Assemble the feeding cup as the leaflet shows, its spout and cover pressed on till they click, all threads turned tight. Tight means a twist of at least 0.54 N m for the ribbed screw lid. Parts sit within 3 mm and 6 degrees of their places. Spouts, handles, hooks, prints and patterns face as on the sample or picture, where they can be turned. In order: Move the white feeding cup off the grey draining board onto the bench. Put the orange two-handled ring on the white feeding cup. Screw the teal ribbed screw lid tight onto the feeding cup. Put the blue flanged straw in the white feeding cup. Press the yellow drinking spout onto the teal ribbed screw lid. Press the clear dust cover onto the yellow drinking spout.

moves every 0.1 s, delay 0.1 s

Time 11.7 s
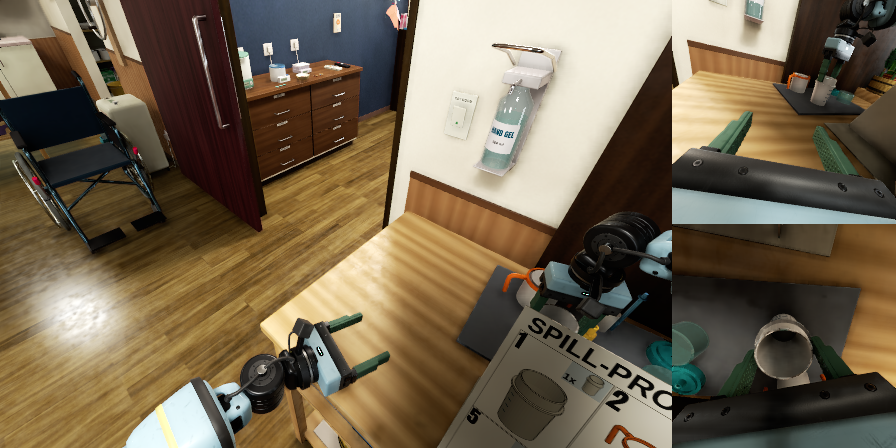C539 R606632334500600500407500537073e637552268 L519637332588511546546500411084e415616254

hold
R500500500500500500497
hold
R500499500500500500497
R500491500500500500497
R496484501500501500497
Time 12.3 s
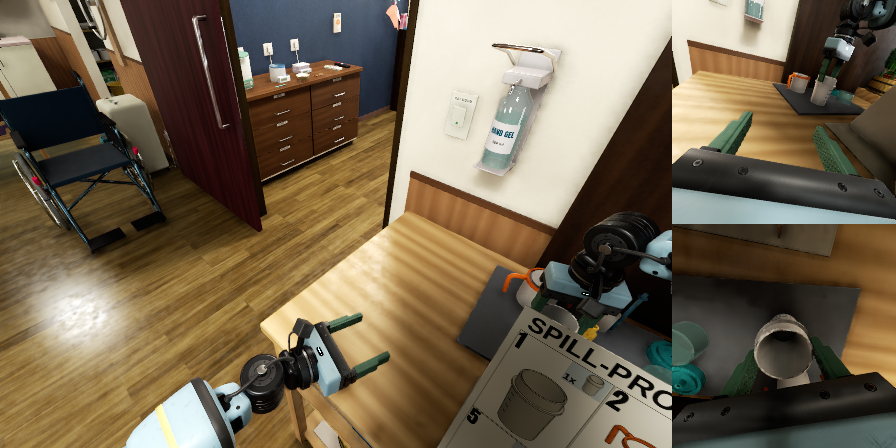C539 R606632334500600499407500537070e637552268 L519637331588511546546500411084e415616254

R479485509500505500497e493494513
R459491517500509500497
R447496522500512500497
R442501521500514500497
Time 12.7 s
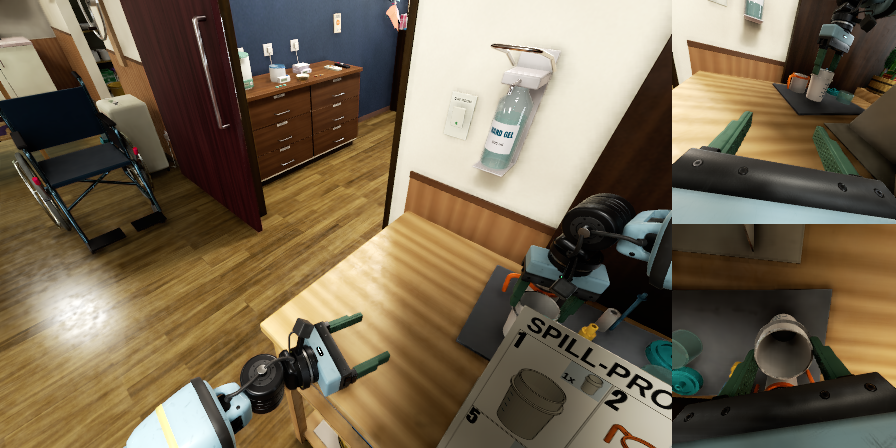C539 R594627339500600500411500546070e634550274 L519637332588511546546500411084e416616254

R440502518500514500497
R438502515500514500497e464501537
R438501512500514500497
R438501509500514500497
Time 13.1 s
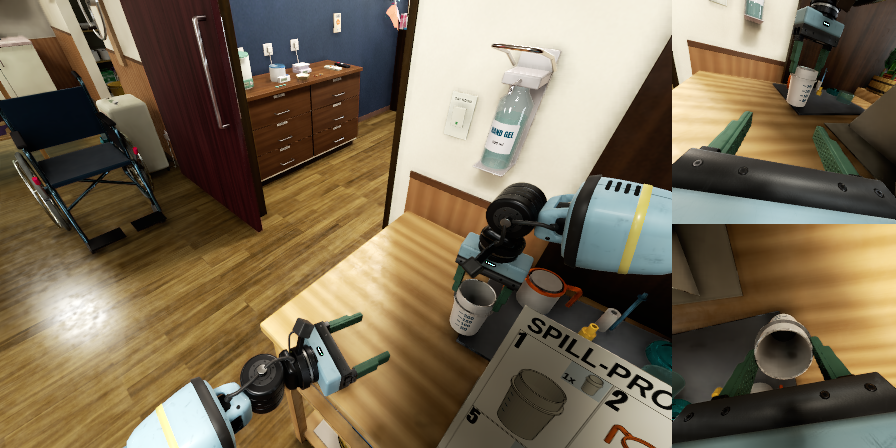C539 R567628347500600500423500564070e620551291 L519637332588511546546500411084e415616254

R441504505500514500497
R447506503500513500497
R467511502500508500497
R487515501501502500497
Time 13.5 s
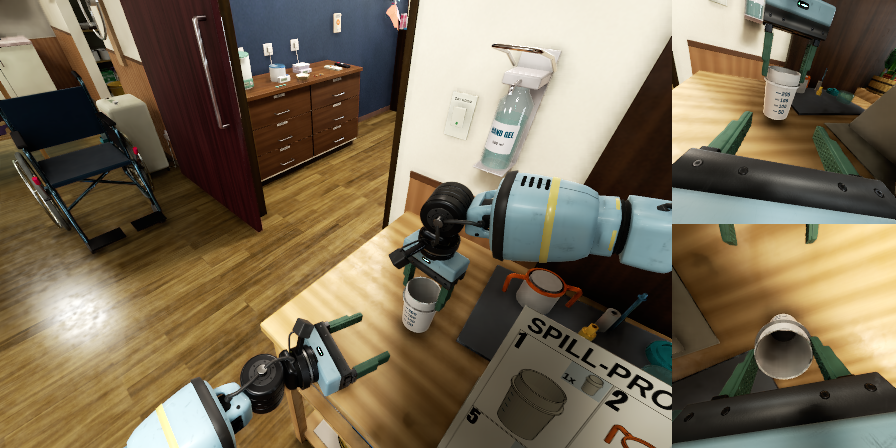C539 R542631349500600500437500578070e601554304 L519637332588511546546500411084e416616254

R499513501501500500497
R501508500
R501503500500500500497
R500501500
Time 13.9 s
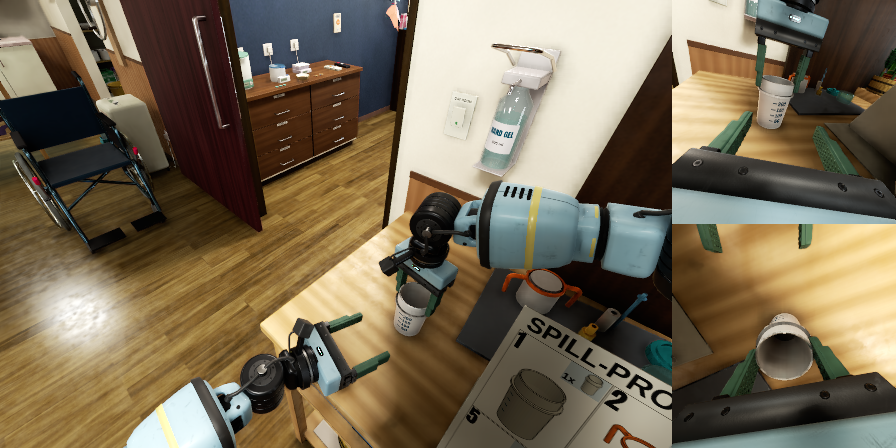C539 R542635349500600500437500578068e600556304 L519637332588511546546500411084e416616254

R500500500500500500497
R500500500500500500497
R500500500500500500497
R500500500500500500497
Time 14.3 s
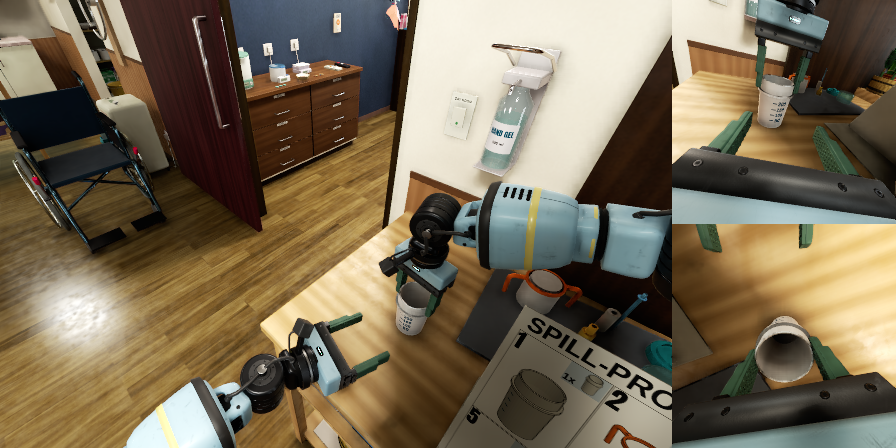C539 R542635349500600500437500578068e600556304 L519637332588511546546500411084e416616254

R500500500500500500497
R500501500500500500497
R500501500500500500497
R500501500
R500501500500500500517
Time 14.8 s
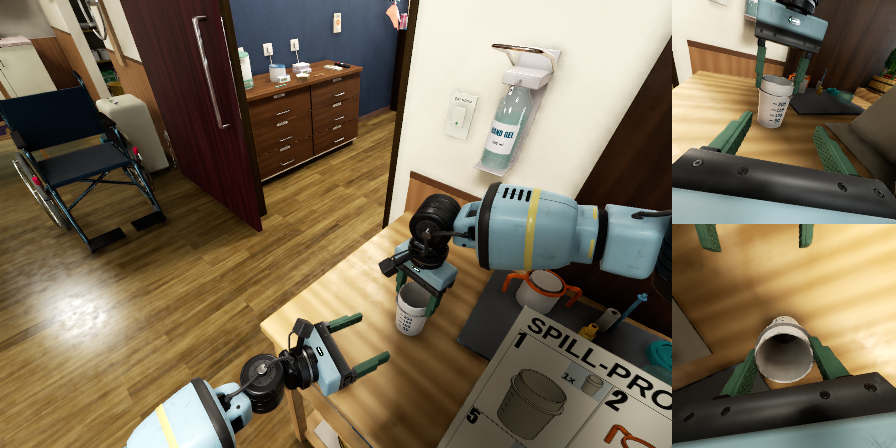C539 R542636349500600500437500578068e599557304 L519637332588511546546500411084e416616254

hold
hold
hold
R500499500
R500492500
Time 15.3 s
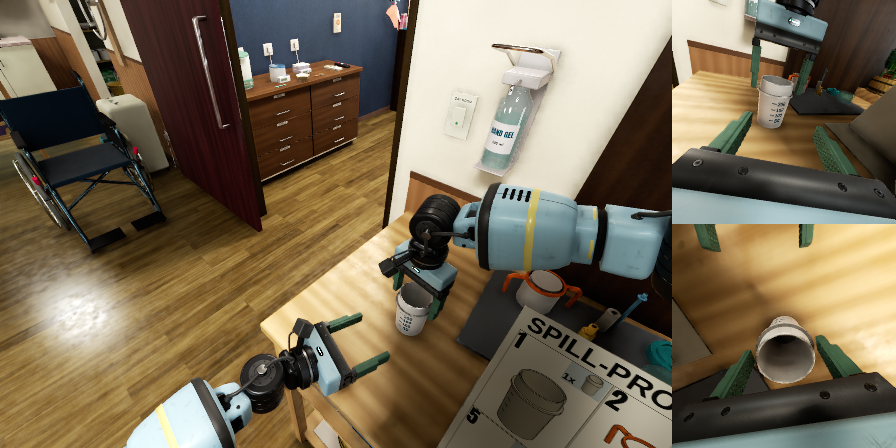C539 R542636349500600500437500578085e599557304 L519637332588511546546500411084e416616254

R501482500
R506469501e508482497
R513461502500501500500e513478495
R531469506500505500500e521484489
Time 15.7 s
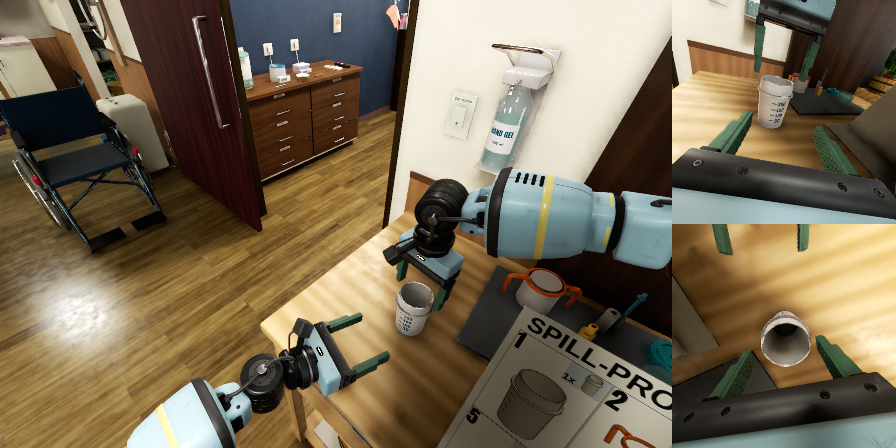C539 R544623350500600501438499578085e603550303 L519637332588511546546500411084e416616254

R548486509499510500510e527494484
R557497511499512501500e528498481
R559506511500512501500
R559508512500512500500
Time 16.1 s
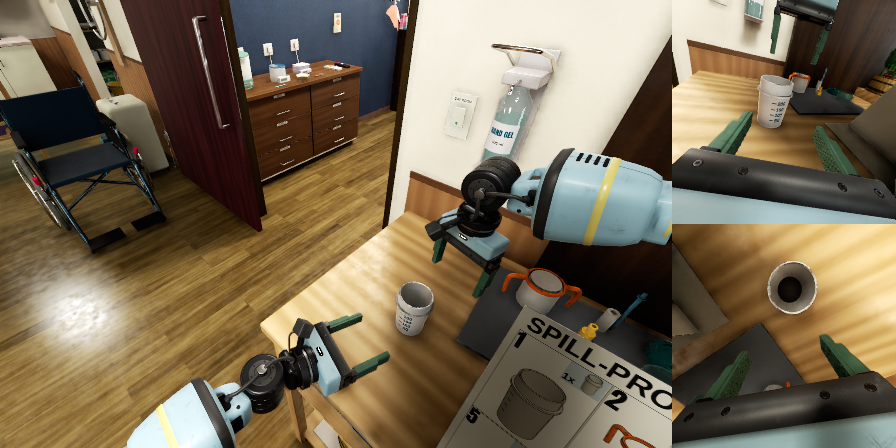C539 R564620353500600500450500586095e612549297 L519637332588511546546500411084e416616254

R559508512500511500500
R558507512500511500500
R559508511500512500500
R559508512500511499500
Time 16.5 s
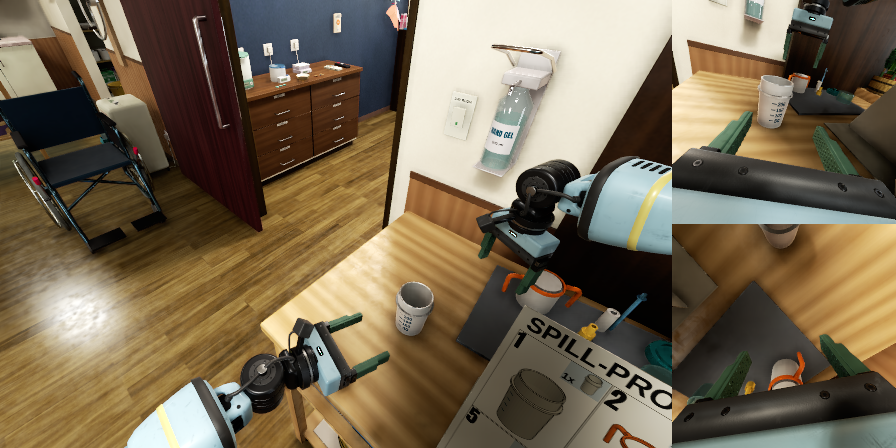C539 R590624358499600500465500594095e620551291 L519637332588511546546500411084e416616254

R559508512501511499500
R554509511501511500500
R548511510500510500500e495504504
R529514506
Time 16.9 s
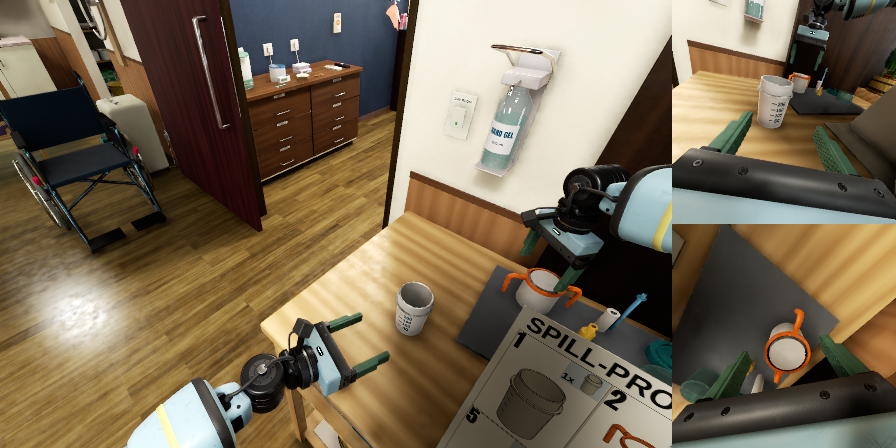C539 R615628363499600500482500598095e622554289 L519637332588511546546500411084e416616254

R510514503501502499500
R502510501
hold
hold
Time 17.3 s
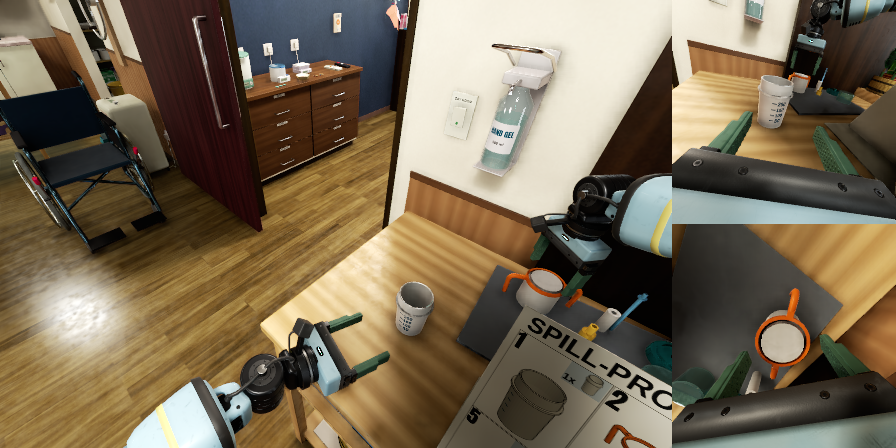C539 R620633364500600500485500599095e620556290 L519637332588511546546500411084e416616254

hold
R499506500500500500496
R499512499
R499515499500500500497
R500513500
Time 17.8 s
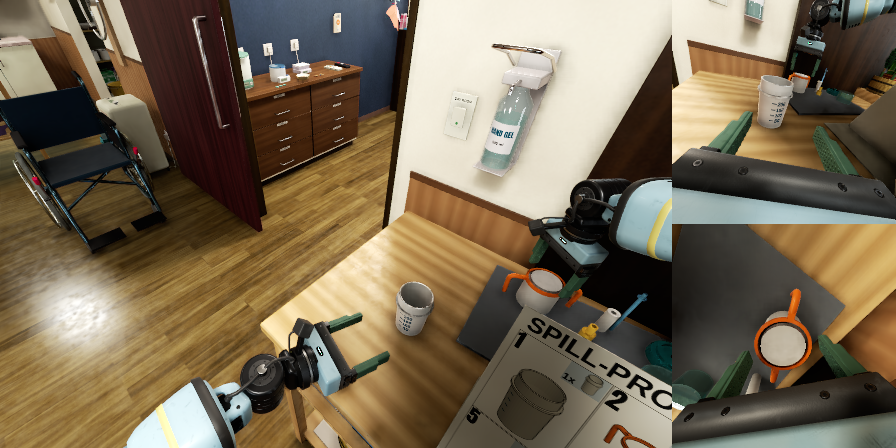C539 R620636364500600500485500599089e619557291 L519637332588511546546500411084e416616254

R500508500
R500503500500500500496
hold
R500501500500500500496
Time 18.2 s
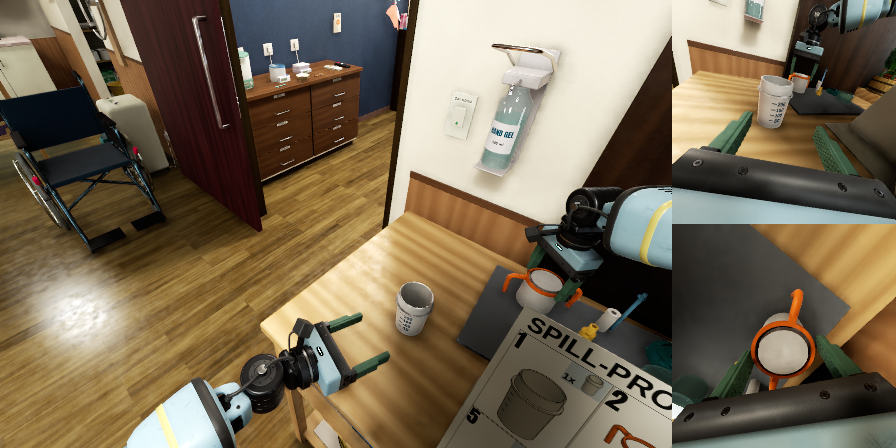C539 R620639364500600500485500599085e619559291 L519637332588511546546500411084e416616254

R500500500
R500500500500500500496
hold
R500498500500500500496
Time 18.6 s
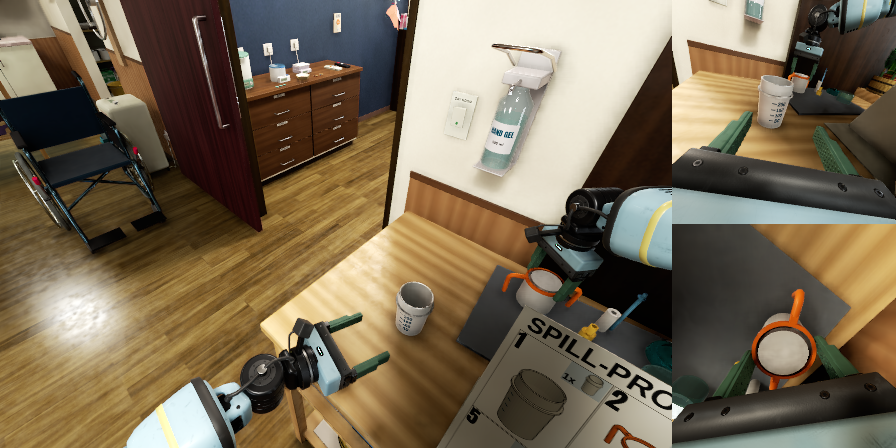C539 R620639364500600500485500599080e618559291 L519637332588511546546500411084e416616254

R500492500
R500482499500500500496
R498468499
R494456498
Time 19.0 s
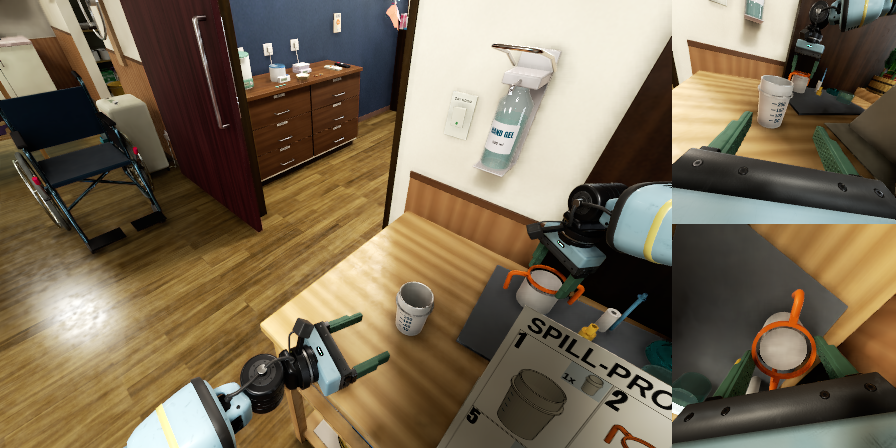C539 R620635364500600500485500599080e620557290 L519637332588511546546500411084e416616254

R480456496499502500500
R465464493499505500500
R451479491499506500500
R443491489499507500500
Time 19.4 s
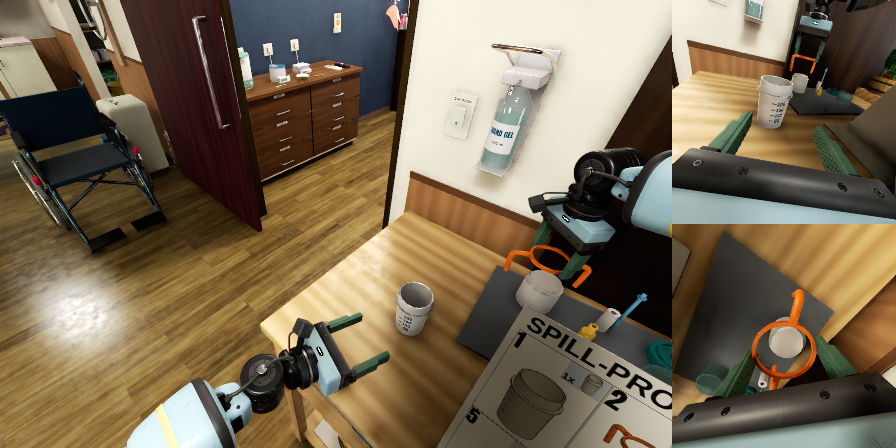C539 R612618362500600500489500599080e623549287 L519637332588511546546500411084e416616254

R439497488499508500500e493494507
R440498489500508501500e490494510
R440497489500508501500
R440497489500508500500
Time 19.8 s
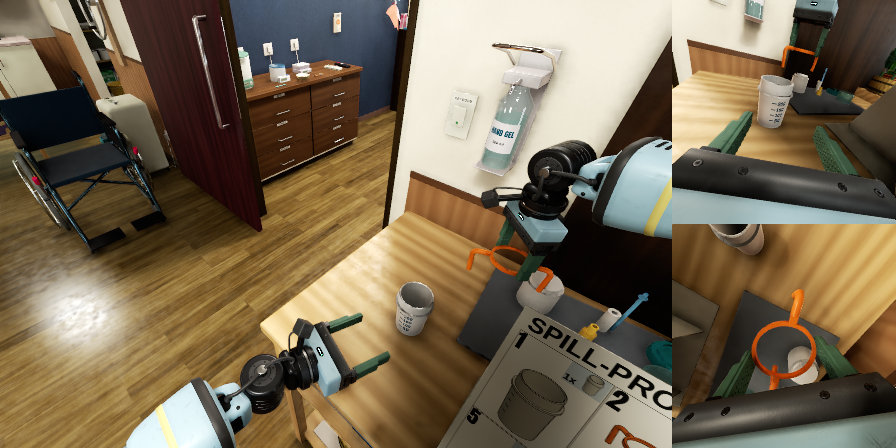C539 R586615357500600500500500600080e621546290 L519637331588511546546500411084e416616254

R439498488499508500500
R440499489499508500500
R443504489500508500500
R449511490500508500500e473502517
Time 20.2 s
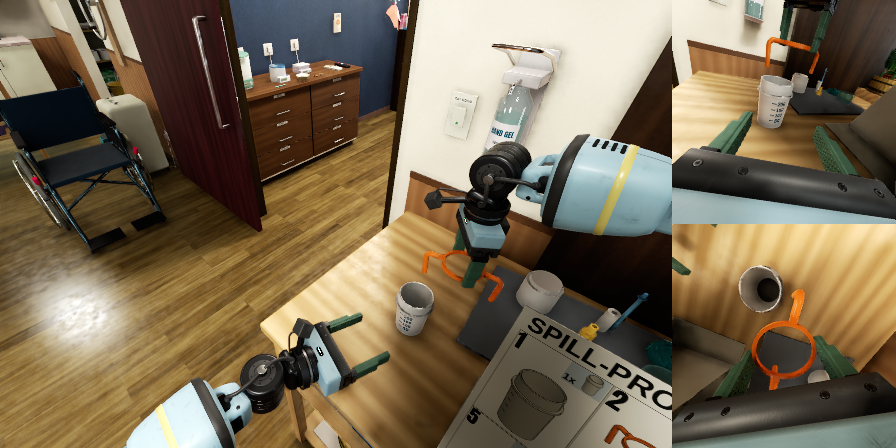C539 R560614353500600500512500599080e611546297 L519637332588511546546500411084e416616254

R464524493e478507513
R480533497500502501500
R493532499
R499521500
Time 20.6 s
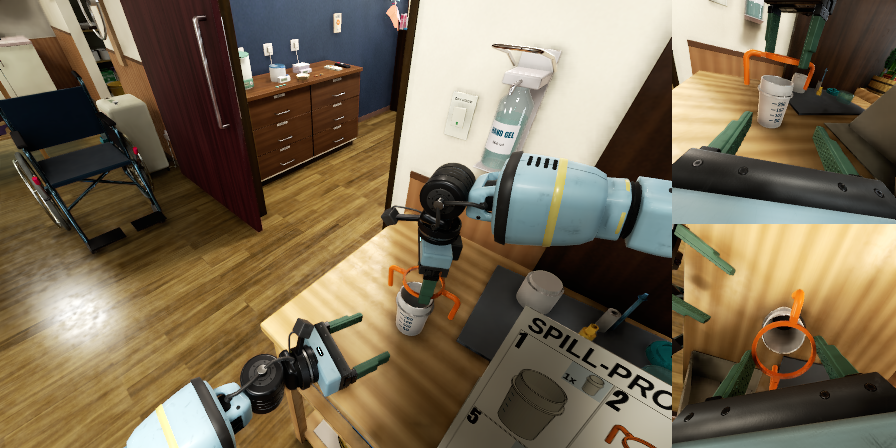C539 R543623349500600500519500598080e602550303 L519637331588511546546500411084e416616254

R500511500
hold
hold
hold
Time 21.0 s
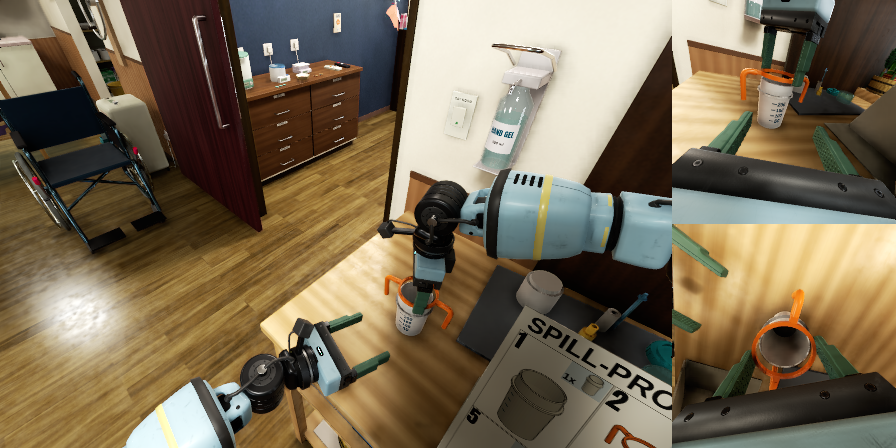C539 R543629349500600500520500598080e601553304 L519637332588511546546500411084e416616254

R500501501
R500502502
R500503501
R500504500
R500505500
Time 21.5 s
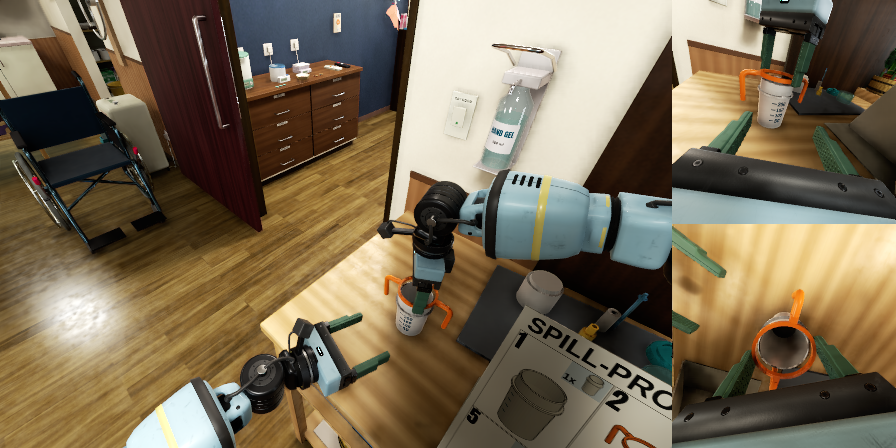C539 R543630350499600500519500598080e601553304 L519637332588511546546500411084e416616254

R500505500
R500504500
R500504500
R500505501
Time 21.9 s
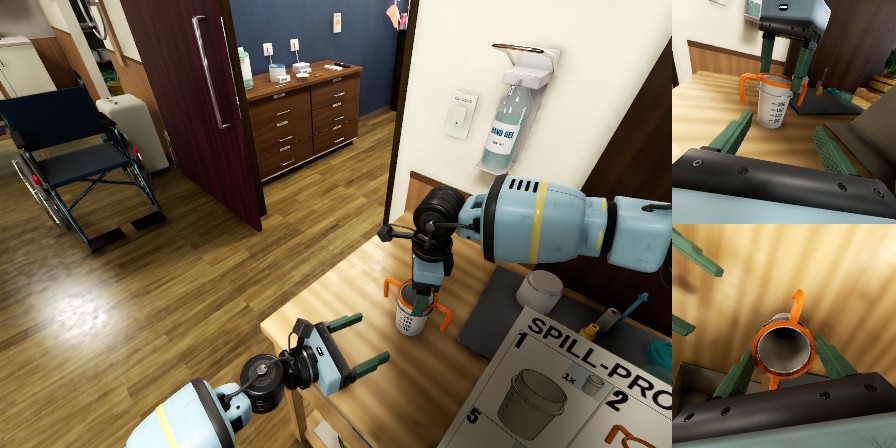C539 R542632350499600500519500598080e600554304 L519637332588511546546500411084e416616254

R500505501
R500505500
R500505500
R500505500
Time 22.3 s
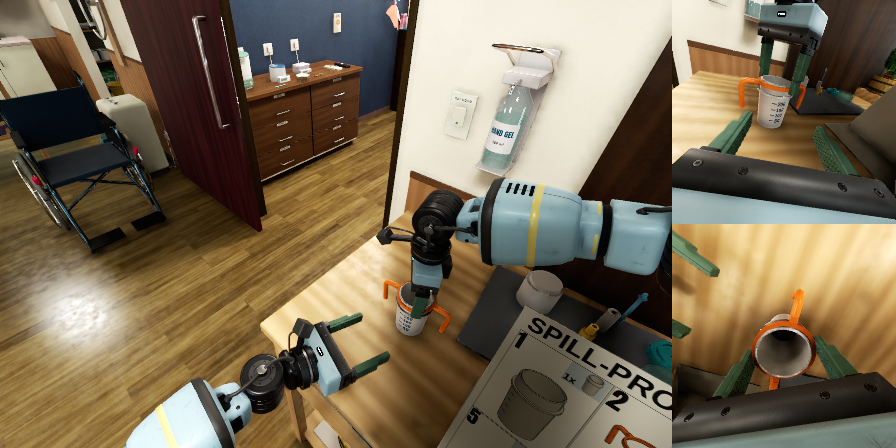C539 R542634350499600500519500598080e600555304 L519637332588511546546500411084e416616254

R500504500
R500504500
R500505500
R500505500
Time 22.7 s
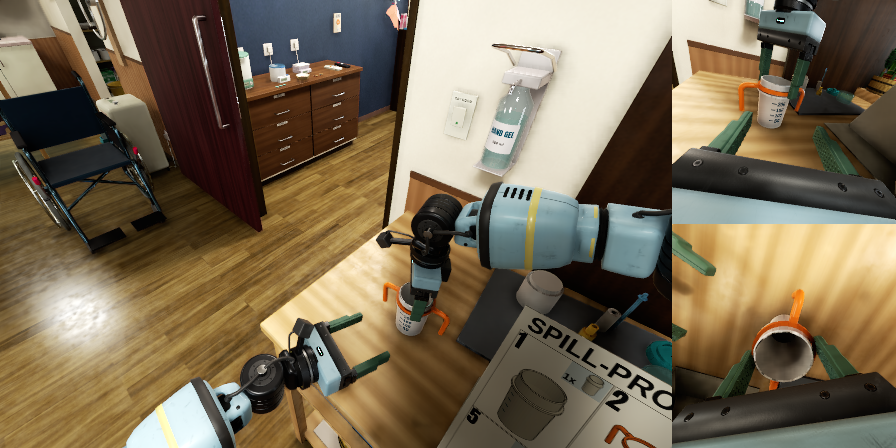C539 R542636350499600500519500598080e599556304 L519637332588511546546500411084e416616254

R500500500
hold
R500500500
hold
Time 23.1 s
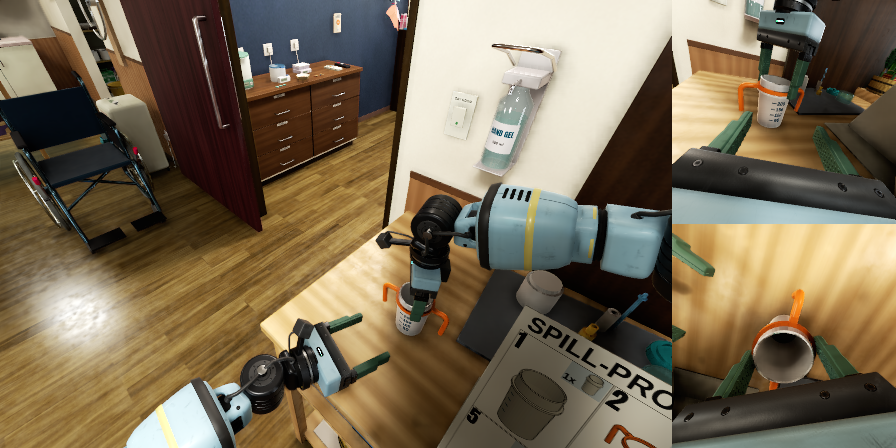C539 R542636350500600500519500598080e599556304 L519637331588511546546500411084e416616254

hold
hold
R500500500500500500516
hold
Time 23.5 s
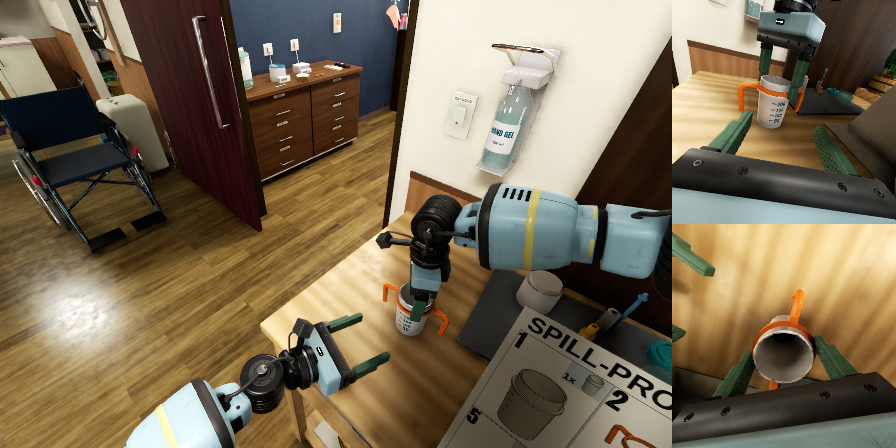C539 R542636350499600500519500598080e599556304 L519637332588511546546500411084e416616254

hold
hold
R500499500
R500493500
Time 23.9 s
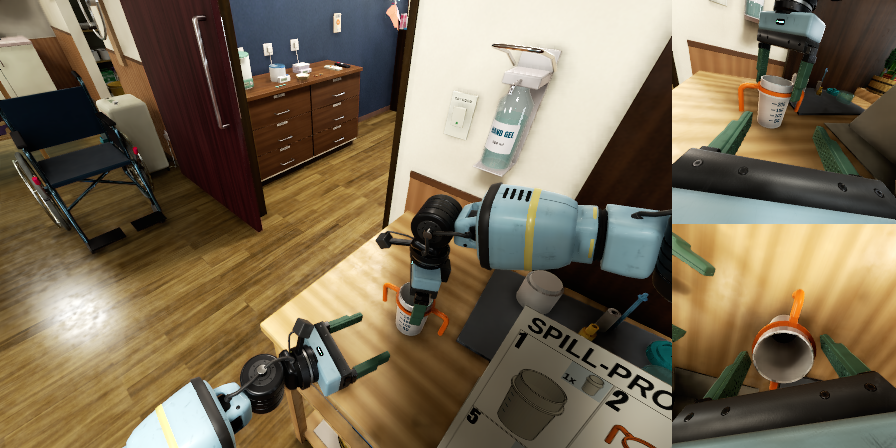C539 R542636350500600500519500598096e599556304 L519637332588511546546500411084e416616254

R500486500
R500489500
Le497497504
hold
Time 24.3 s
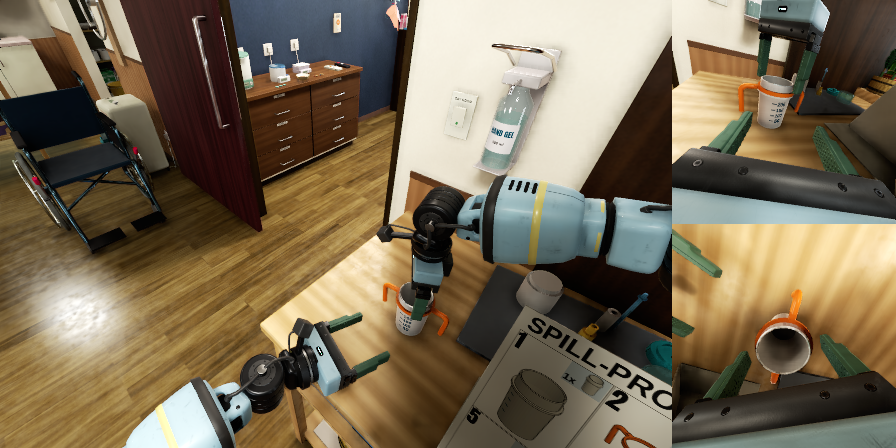C539 R542632350499600500519500598096e600555304 L519637332588511546546500411084e415616254

R506491499500499499500 L502500503500498500500
R517475497500497500500 L507502507500496500500
R532472495500494500500 L514502513500493500500
R548484492500491500500 L520504518500490500500
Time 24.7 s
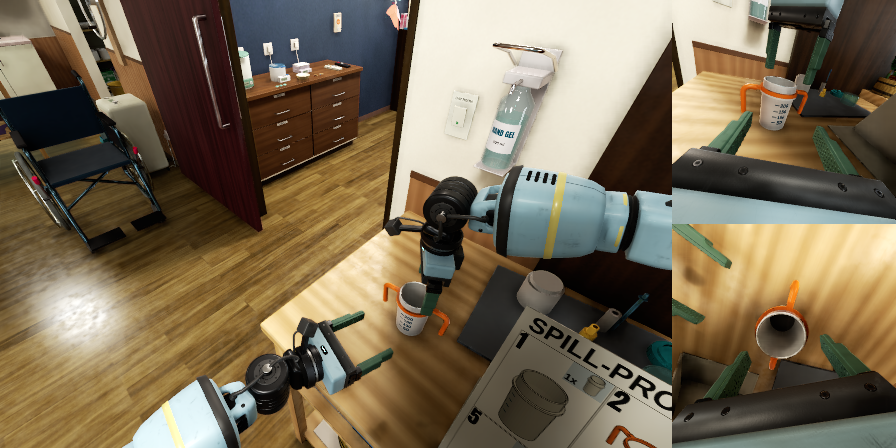C539 R548625349500600501516500599096e604552302 L521637334586511550550500413084e417616255

R557493491500489500500 L523505520500491500500
R560495490500489500500 L524504519
R559494490500489500500e534494468 L524503518
R559495490500488500500e531494468 L524503518e536496508
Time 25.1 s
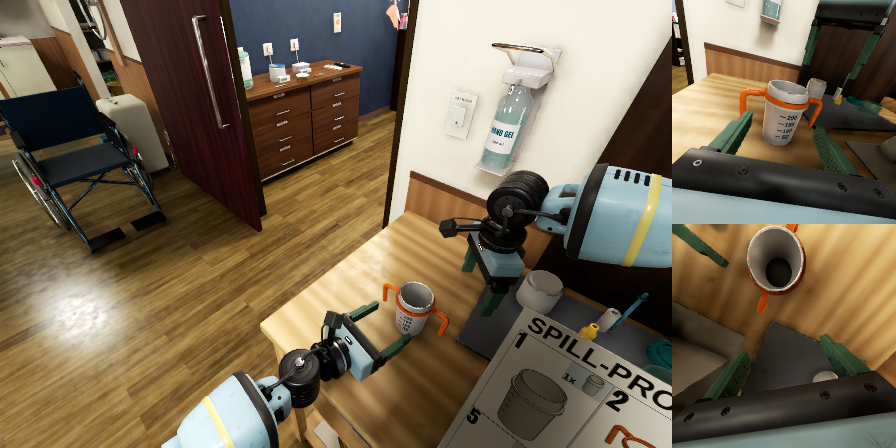C539 R572622345500600501500499600096e620550290 L531639342581511558558500419084e430617257

R559495490500488500500 L524504518e537494509
R559496489499489500500 L524504519e539491509
R559494490500489500500 L521502517e536489508
R559495489500488500500 L516502512
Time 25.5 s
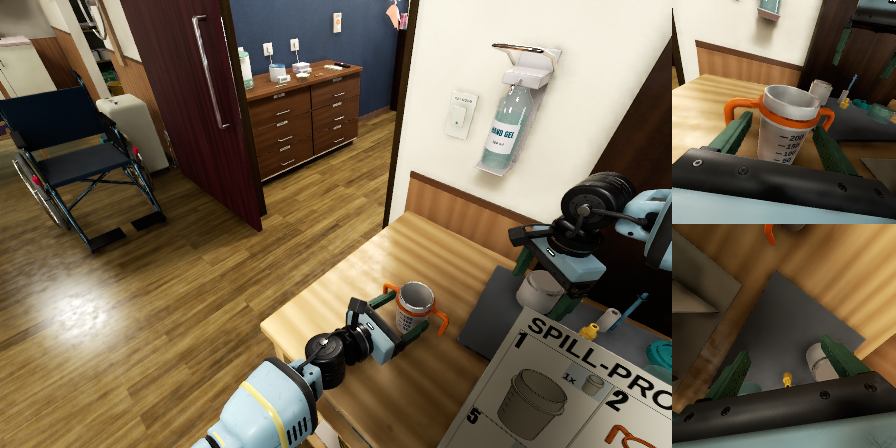C539 R598619340500600500483500599096e632548276 L541640350581511557558500418084e447615261

R558495488500488500500 L510502507
R558494488500489500500 L505500504
R559495488500489500500 L501501502500499500460
R558495489501488500500 L500501500500500500460
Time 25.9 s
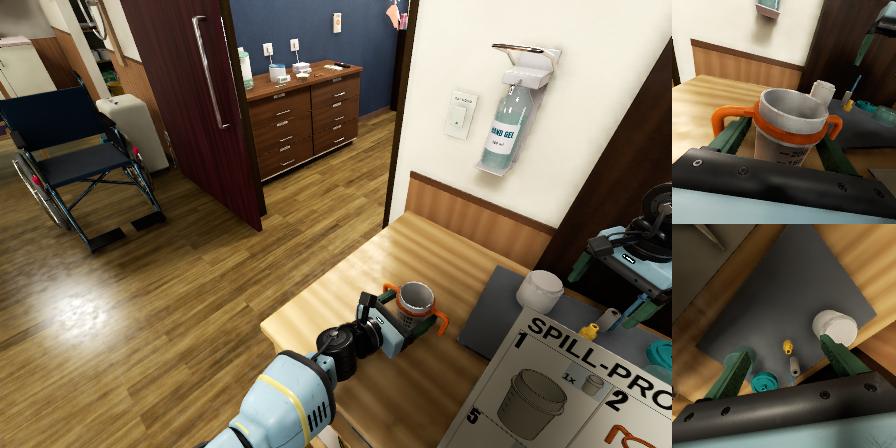C539 R627617334499600500464500593096e641548260 L545641353581511558558500419080e456611263

R559495488501488499500 L500501500500500500460
R559495488500488499500 L499500500500500500460
R558496488500488500500 L500500500500500500490
R558497487500488500500 L500500500500500500490
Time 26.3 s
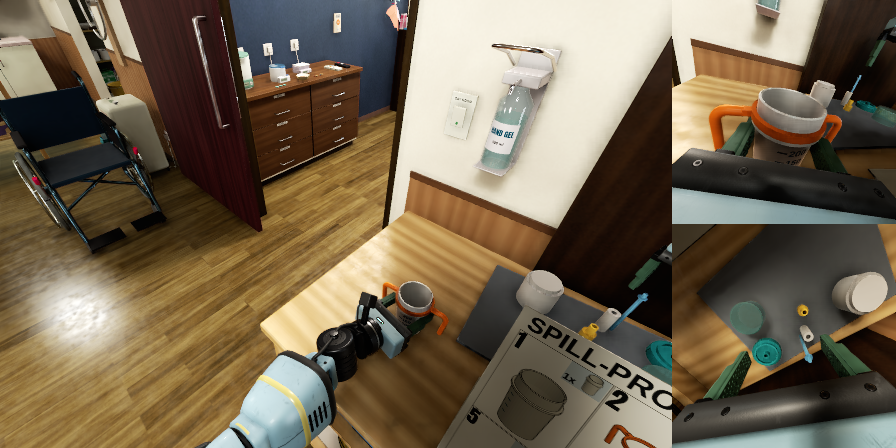C539 R650615330499600500450500587096e643548254 L545641353581511558558499419065e456612263

R552505489501489499500 L500500500500500500490
R539520492501492499500
R524532496500495499500
R511539499
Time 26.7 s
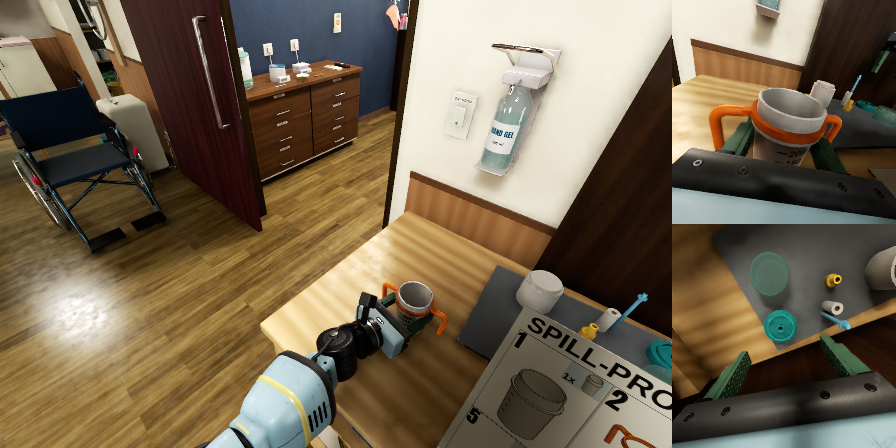C539 R670620325499600500438499579096e643549254 L545641353581511558558499419065e456612263

R504542500
R501543500e494508515
R500537501e493508514
R500526502e494508511
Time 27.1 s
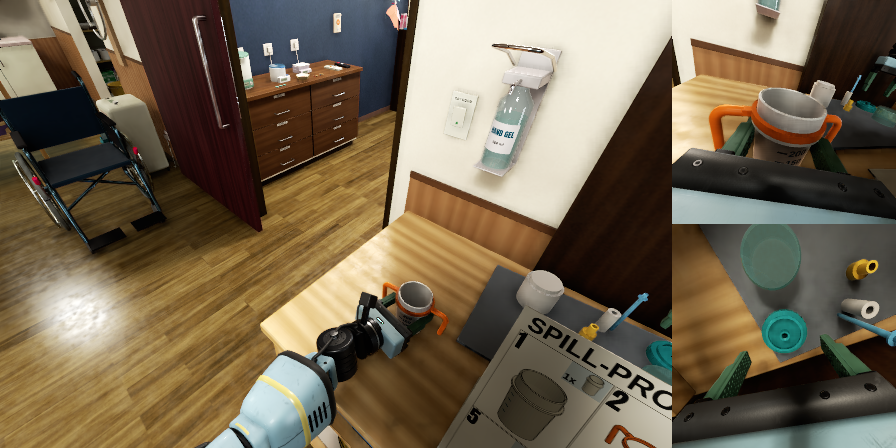C539 R671640325499600500437500578096e640554262 L545641353581511558558500419065e456612263

R500516500e496505505
Re499502502
R500501500
hold
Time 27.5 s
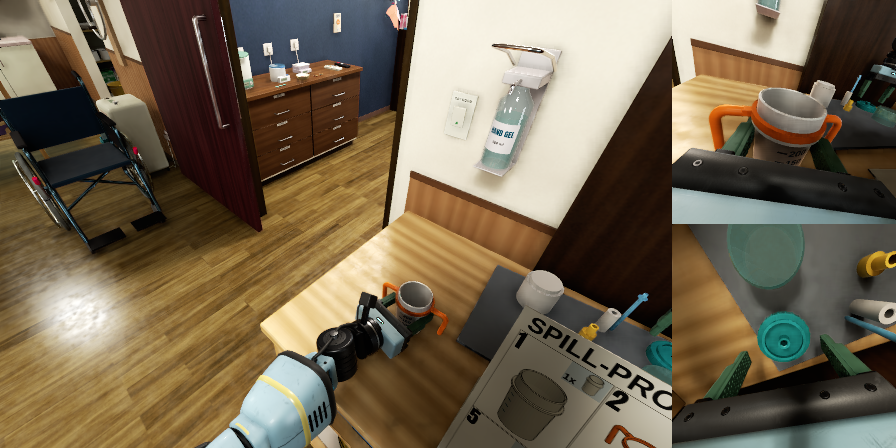C539 R671644324499600500437500578096e639556264 L545641353581511558558499419065e456612263

hold
R499504500500500499493
R498509499
R498516499
R499520500
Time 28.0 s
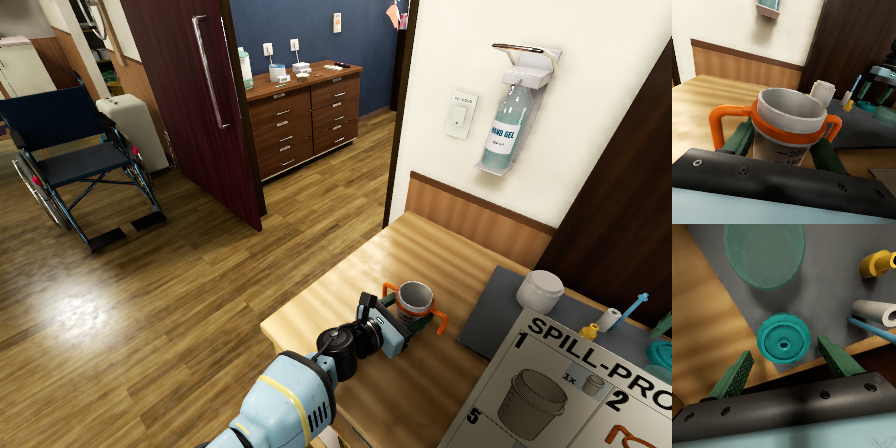C539 R671647324500600500437500578089e638557264 L545641353581511558558499419065e456612263

R499518500
R500512500
R500506500
R501502500501500500493
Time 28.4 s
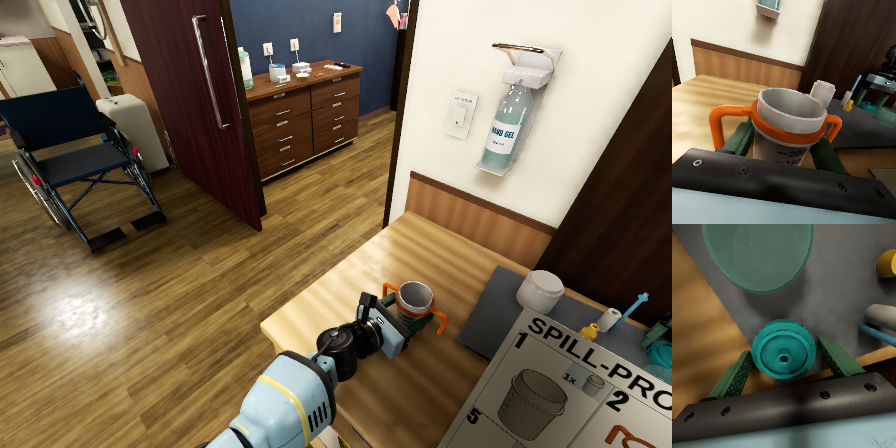C539 R671653324500600500437500578089e637560267 L545641353581511558558499419065e456612262

hold
hold
R499500500500501500493
hold
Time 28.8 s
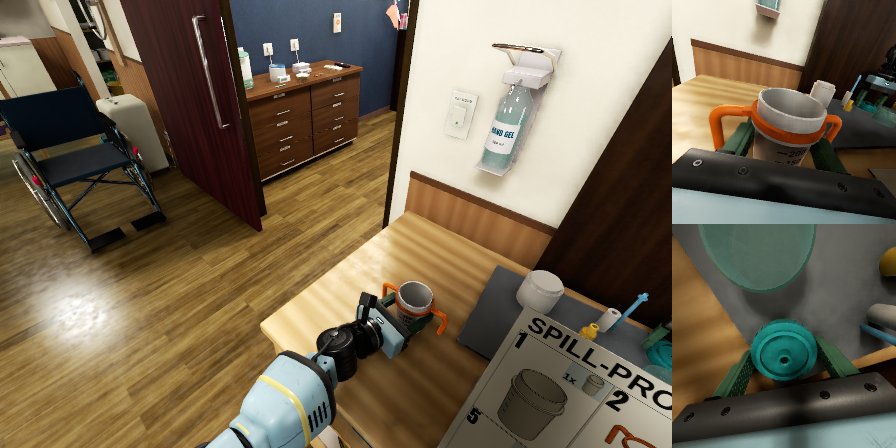C539 R671654324500600500437500578082e637560267 L545641353581511558558499419065e456612263

hold
R501498500
R501491500499500500493
R500481500500500500504
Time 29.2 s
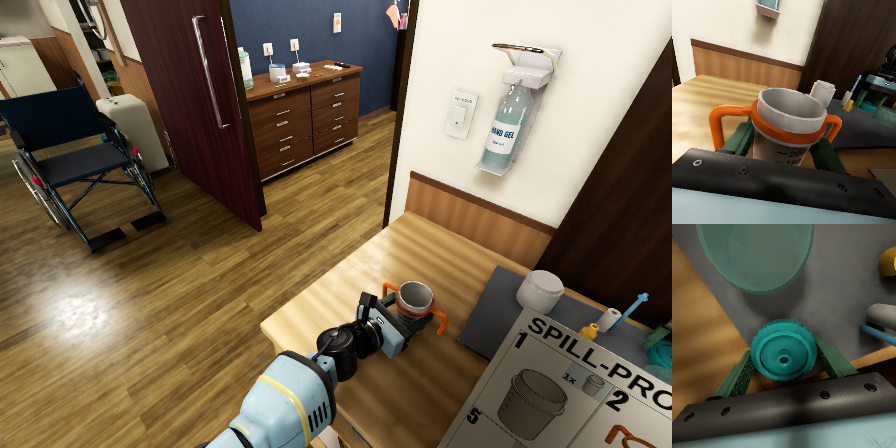C539 R671653324500600500438500578079e637559266 L545641353581511558558499419065e456612262

R499466499500499500500
R499452499
R499446499499500501500
R496446500499499501500
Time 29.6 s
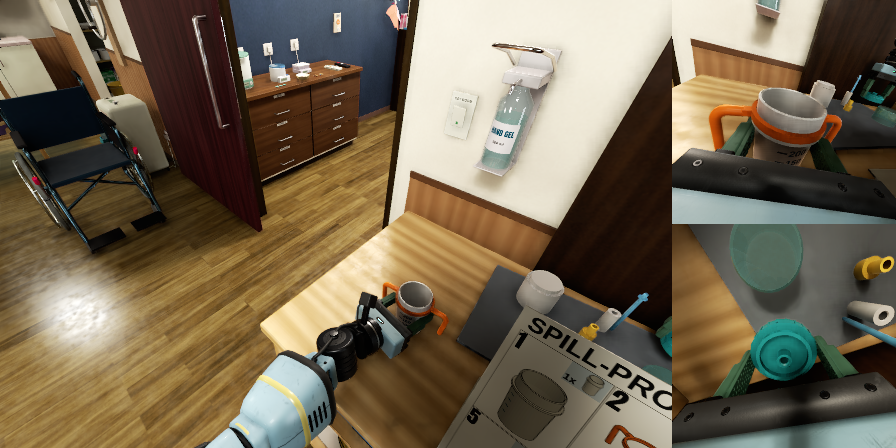C539 R671636324500600500437500578079e641552258 L545641353581511558558499419065e456612263

R483452503500494501500
R467461507500489500500
R451478511499484500500
R441493513499480500500
